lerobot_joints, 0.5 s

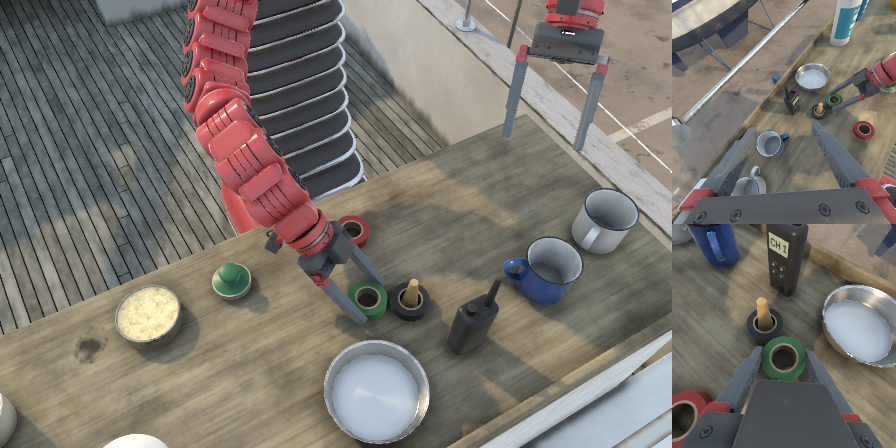R joints -1 9 18 19 60 -25 -45, 685 -205 34, 52 38 -76, 59 -81 0, 61. L joints -16 16 27 24 73 -33 159, 698 42 291, 50 -47 -73, -76 -64 -11, 80. Torso joints 737. Camera 1039 -456 839, -51 28 -81, 48 88 0
{"right_j1.pos": -1.1, "right_j2.pos": 8.8, "right_j3.pos": 17.8, "right_j4.pos": 18.6, "right_j5.pos": 60.2, "right_j6.pos": -24.6, "right_j7.pos": -45.1, "right_grip.pos": 76, "left_j1.pos": -16.4, "left_j2.pos": 15.5, "left_j3.pos": 26.9, "left_j4.pos": 24.2, "left_j5.pos": 72.5, "left_j6.pos": -32.8, "left_j7.pos": 158.9, "left_grip.pos": 100, "t1.pos": 737.2}

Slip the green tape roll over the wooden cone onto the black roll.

{"right_j1.pos": -3.7, "right_j2.pos": 7.6, "right_j3.pos": 21.8, "right_j4.pos": 24.1, "right_j5.pos": 54.0, "right_j6.pos": -26.0, "right_j7.pos": -11.4, "right_grip.pos": 64, "left_j1.pos": -16.5, "left_j2.pos": 15.5, "left_j3.pos": 26.9, "left_j4.pos": 24.2, "left_j5.pos": 72.5, "left_j6.pos": -32.8, "left_j7.pos": 158.8, "left_grip.pos": 100, "t1.pos": 738.3}
